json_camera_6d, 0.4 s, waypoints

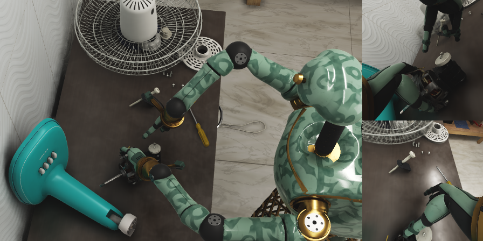R -76 34 1773, -62 56 56, 54 -21 81, 61, tips 13 -11 103, 13 89 104, 5 37 63. L -133 128 1735, -17 40 90, 61 76 -22, 71, tips 4 1 103, 19 -84 106, 4 -81 105. Camera 1615, 3 -50 -86
{"right": {"position": [-0.076, 0.034, 1.773], "rotation": [-0.569, -0.804, 0.174, 0.544, -0.209, 0.813], "gripper": 0.061, "thumb": [0.013, -0.011, 0.103], "index": [0.013, 0.089, 0.104], "middle": [0.005, 0.037, 0.063]}, "left": {"position": [-0.133, 0.128, 1.735], "rotation": [0.775, -0.510, 0.374, 0.608, 0.763, -0.220], "gripper": 0.071, "thumb": [0.004, 0.001, 0.103], "index": [0.019, -0.084, 0.106], "middle": [0.004, -0.081, 0.105]}}

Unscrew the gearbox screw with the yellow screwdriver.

{"right": {"position": [0.019, 0.021, 1.769], "rotation": [-0.468, -0.807, 0.362, 0.842, -0.281, 0.461], "gripper": 0.061, "thumb": [0.013, -0.011, 0.104], "index": [0.013, 0.089, 0.103], "middle": [0.005, 0.037, 0.063]}, "left": {"position": [-0.133, 0.131, 1.740], "rotation": [0.777, -0.508, 0.372, 0.605, 0.766, -0.217], "gripper": 0.056, "thumb": [0.015, -0.047, 0.094], "index": [0.017, -0.054, 0.107], "middle": [0.003, -0.064, 0.104]}}
